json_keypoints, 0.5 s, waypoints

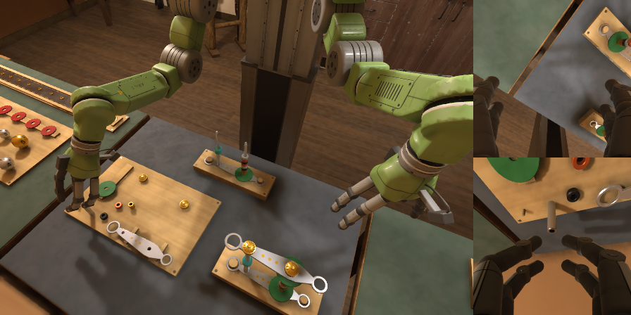R 650 -251 960, 56 -14 -82, 25 97 0, 24, tips 18 -20 147, 18 20 147, -18 20 147, -18 -19 147. L 422 394 1081, 0 0 -100, 59 -81 0, 126, tips 18 74 147, 18 -74 147, -18 -74 147, -18 74 147. Base. Camera 768 258 1540, -57 -28 -77, -45 89 1
{"right": {"points": [582.5, -233.8, 1058.1, 644.1, -272.0, 960.0, 655.0, -229.6, 960.1], "thumb": [18.1, -19.8, 147.0], "index": [18.4, 20.0, 146.6], "middle": [-18.4, 19.8, 146.5], "ring": [-18.4, -19.5, 146.6]}, "left": {"points": [421.7, 394.5, 1201.1, 464.7, 335.4, 1081.1, 378.4, 453.3, 1081.1], "thumb": [18.4, 74.0, 146.6], "index": [18.4, -74.1, 146.5], "middle": [-18.4, -74.1, 146.5], "ring": [-18.4, 74.1, 146.5]}, "base": [0.0, 0.0, 0.000]}

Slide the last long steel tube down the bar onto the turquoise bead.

{"right": {"points": [583.5, -233.8, 1013.5, 645.1, -271.7, 915.4, 655.8, -229.9, 915.4], "index": [18.4, 19.6, 146.9], "middle": [-18.4, 20.2, 146.6], "ring": [-18.4, -19.6, 146.5]}, "left": {"points": [421.7, 394.4, 1201.1, 464.6, 335.3, 1081.1, 378.4, 453.3, 1081.1]}}
